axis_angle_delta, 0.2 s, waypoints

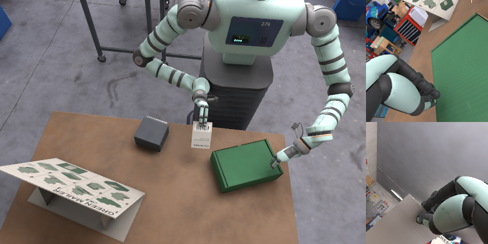R 363 -162 179, 92 2 -40, 40 0 92, 0, tips 13 38 102, 18 44 105, 2 44 105. L 493 118 128, 11 -18 -98, -54 82 -21, 0, tips 9 -35 102, 18 -38 104, 3 -42 106. Base. Camera 867 -256 1023, -52 1 -86, -5 100 4

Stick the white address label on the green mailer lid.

right position: 2.1 4.8 0.0; rotation: 0.06 -0.18 0.98 5.6; thumb: 0.6 3.0 -2.1; index: -0.3 -2.8 -1.8; middle: 0.2 -1.5 -0.9
left position: 0.0 0.0 0.0; thumb: 0.1 -0.1 -0.1; index: 0.0 0.0 0.0; middle: 0.0 0.2 -0.1
base: 0.0 0.0 0.0
